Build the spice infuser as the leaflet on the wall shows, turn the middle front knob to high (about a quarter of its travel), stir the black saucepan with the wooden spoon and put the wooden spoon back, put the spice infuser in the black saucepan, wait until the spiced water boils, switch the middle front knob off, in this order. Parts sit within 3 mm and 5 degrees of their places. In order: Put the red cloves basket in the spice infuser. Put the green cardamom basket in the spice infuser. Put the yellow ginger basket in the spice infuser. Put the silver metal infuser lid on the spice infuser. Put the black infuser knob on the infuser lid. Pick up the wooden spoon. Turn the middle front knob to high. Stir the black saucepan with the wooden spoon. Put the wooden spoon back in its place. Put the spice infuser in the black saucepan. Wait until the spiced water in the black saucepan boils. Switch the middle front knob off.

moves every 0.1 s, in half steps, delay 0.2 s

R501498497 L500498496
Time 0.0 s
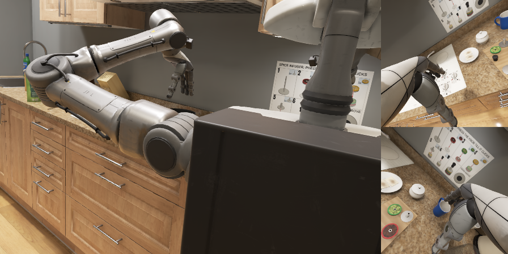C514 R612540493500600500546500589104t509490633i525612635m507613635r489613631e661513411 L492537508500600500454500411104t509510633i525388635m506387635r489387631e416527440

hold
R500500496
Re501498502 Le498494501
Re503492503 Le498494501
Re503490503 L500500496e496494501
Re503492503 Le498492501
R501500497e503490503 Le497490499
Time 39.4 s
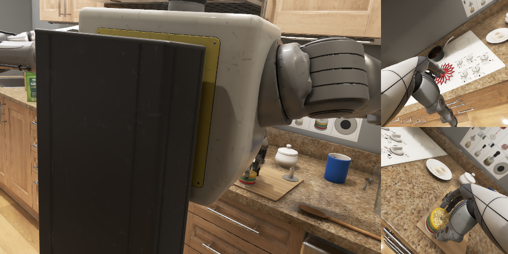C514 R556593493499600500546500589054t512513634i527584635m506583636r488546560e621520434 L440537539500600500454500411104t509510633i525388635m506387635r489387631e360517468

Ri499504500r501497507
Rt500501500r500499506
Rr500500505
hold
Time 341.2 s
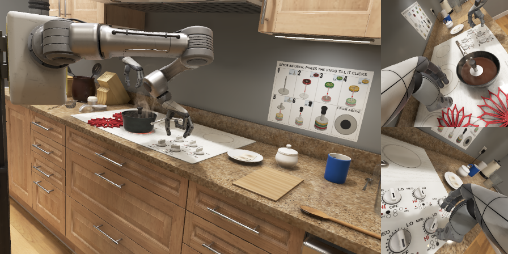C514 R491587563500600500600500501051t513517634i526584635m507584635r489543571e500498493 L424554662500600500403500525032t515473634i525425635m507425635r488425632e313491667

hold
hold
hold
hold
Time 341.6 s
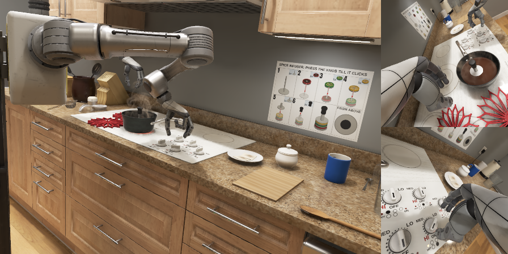C514 R491587563500600500600500501051t513517634i526584635m507584635r489543571e500498493 L424554662500600500403500525032t515473634i525425635m507425635r488425632e313491667

hold
hold
hold
hold
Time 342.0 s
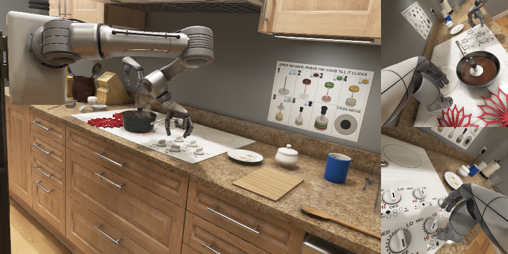C514 R491587563500600500600500501051t513517634i526584635m507584635r489543571e500498493 L424554662500600500403500525032t515473634i525425635m507425635r488425632e313491667

hold
hold
hold
hold
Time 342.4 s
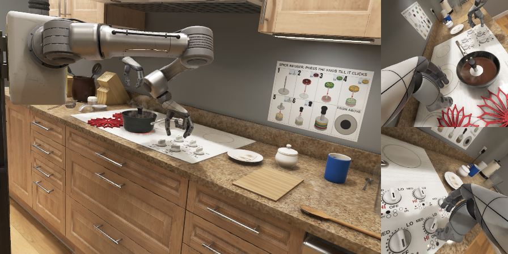C514 R491587563500600500600500501051t513517634i526584635m507584635r489543571e500498493 L424554662500600500403500525032t515473634i525425635m507425635r488425632e313491667

hold
hold
hold
hold
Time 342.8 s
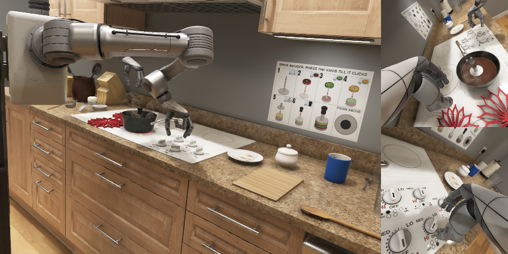C514 R491587563500600500600500501051t513517634i526584635m507584635r489543571e500498493 L424554662500600500403500525032t515473634i525425635m507425635r488425632e313491667

hold
hold
hold
hold
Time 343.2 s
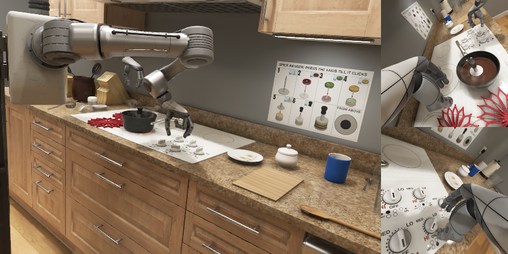C514 R491587563500600500600500501051t513517634i526584635m507584635r489543571e500498493 L424554662500600500403500525032t515473634i525425635m507425635r488425632e313491667

hold
hold
hold
hold
